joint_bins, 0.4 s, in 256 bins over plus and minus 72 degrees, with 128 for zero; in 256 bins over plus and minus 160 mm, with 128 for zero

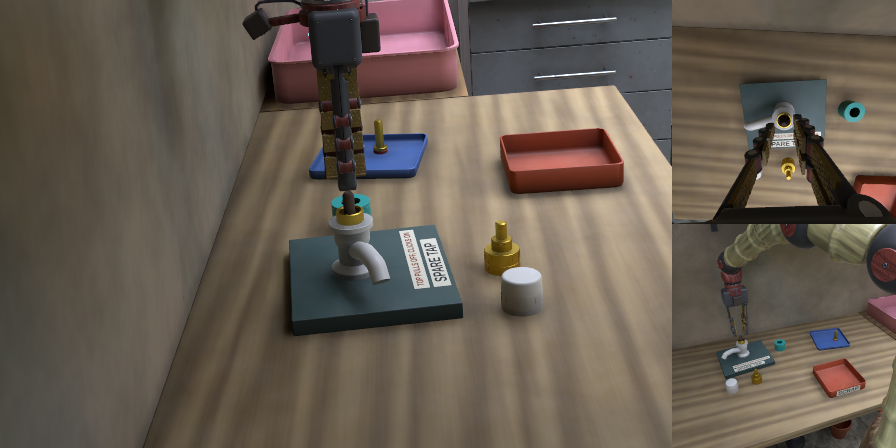R joints -35 56 14 48 0 61 -164, 691 463 147, 1 1 -100, 33 -94 0, 30. Torso joints 312. Camera 341 1535 559, 30 -87 -39, -95 -29 -9

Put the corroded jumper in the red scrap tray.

128 130 129 127 128 126 128 59 128
